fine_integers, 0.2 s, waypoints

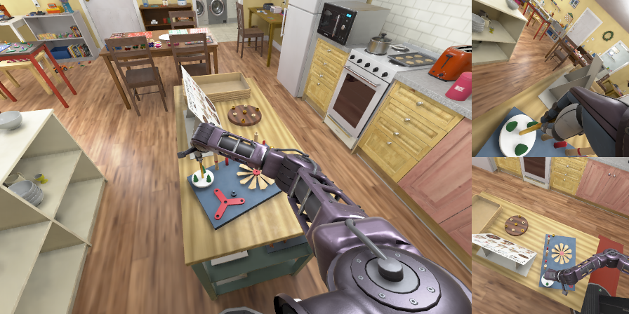R 624 -147 161, 0 0 -100, 100 -4 0, 0, tips 12 31 104, 19 39 104, 5 47 105, -8 34 51, -17 33 46. Base. Head -28 46. Camera 123 -40 688, 61 -32 -72, -46 -89 0
62397,-14653,16146,-22606,-21789,45,0,1165,3082,10404,1908,3883,10437,538,4678,10511,-783,3390,5106,-1717,3333,4629,0,0,0,-4812,8080

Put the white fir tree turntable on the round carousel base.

61920,-15230,17465,-22690,-21680,47,0,1365,4382,10003,1873,3808,10352,489,3929,10165,-886,3394,4958,-1724,3334,4478,0,0,0,-4812,8080
